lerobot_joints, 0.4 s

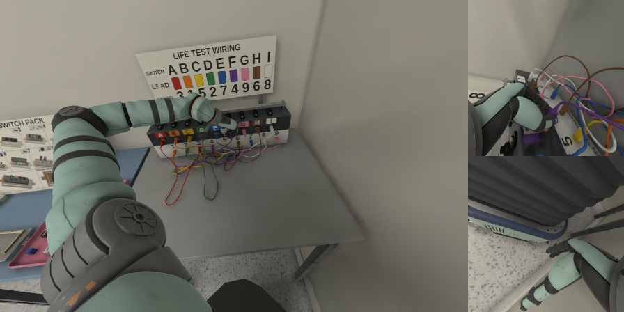R joints -16 13 -16 53 36 -22 -63, 57 -299 383, -21 -43 -88, 50 72 -47, 81, tips 13 -10 103, 18 89 104, 3 90 105. L joints 40 100 -40 103 -93 42 137, 513 446 958, 24 27 -93, -73 68 1, 2, tips 14 -28 104, 14 -49 105, 6 -38 53. Torso joints 219. Base. Head 41 37. Camera 138 58 1347, 51 52 -68, 65 -76 -10
{"right_j1.pos": -15.6, "right_j2.pos": 13.2, "right_j3.pos": -16.3, "right_j4.pos": 52.8, "right_j5.pos": 35.5, "right_j6.pos": -22.2, "right_j7.pos": -63.2, "right_grip.pos": 100, "right_thumb_x.pos": 12.6, "right_thumb_y.pos": -10.4, "right_thumb_z.pos": 103.3, "right_index_x.pos": 17.8, "right_index_y.pos": 89.0, "right_index_z.pos": 104.3, "right_middle_x.pos": 3.4, "right_middle_y.pos": 89.7, "right_middle_z.pos": 105.3, "left_j1.pos": 40.2, "left_j2.pos": 100.3, "left_j3.pos": -40.3, "left_j4.pos": 103.4, "left_j5.pos": -93.2, "left_j6.pos": 41.8, "left_j7.pos": 137.4, "left_grip.pos": 3, "left_thumb_x.pos": 13.7, "left_thumb_y.pos": -28.4, "left_thumb_z.pos": 104.1, "left_index_x.pos": 13.7, "left_index_y.pos": -48.5, "left_index_z.pos": 105.5, "left_middle_x.pos": 5.5, "left_middle_y.pos": -38.0, "left_middle_z.pos": 53.3, "t1.pos": 218.8, "forward.pos": 0.0, "left.pos": 0.0, "turn_left.pos": 0.0, "pan.pos": 40.8, "tilt.pos": 36.7}

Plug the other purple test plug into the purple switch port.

{"right_j1.pos": -15.6, "right_j2.pos": 13.2, "right_j3.pos": -16.3, "right_j4.pos": 52.8, "right_j5.pos": 35.5, "right_j6.pos": -22.2, "right_j7.pos": -63.2, "right_grip.pos": 100, "right_thumb_x.pos": 12.6, "right_thumb_y.pos": -10.3, "right_thumb_z.pos": 103.3, "right_index_x.pos": 17.8, "right_index_y.pos": 89.0, "right_index_z.pos": 104.3, "right_middle_x.pos": 3.4, "right_middle_y.pos": 89.6, "right_middle_z.pos": 105.3, "left_j1.pos": 40.8, "left_j2.pos": 99.3, "left_j3.pos": -40.2, "left_j4.pos": 101.4, "left_j5.pos": -92.4, "left_j6.pos": 43.2, "left_j7.pos": 135.1, "left_grip.pos": 0, "left_thumb_x.pos": 15.7, "left_thumb_y.pos": -36.3, "left_thumb_z.pos": 102.1, "left_index_x.pos": 14.6, "left_index_y.pos": -41.4, "left_index_z.pos": 103.3, "left_middle_x.pos": 5.5, "left_middle_y.pos": -38.0, "left_middle_z.pos": 52.9, "t1.pos": 218.8, "forward.pos": 0.1, "left.pos": 0.1, "turn_left.pos": 0.0, "pan.pos": 40.7, "tilt.pos": 36.7}
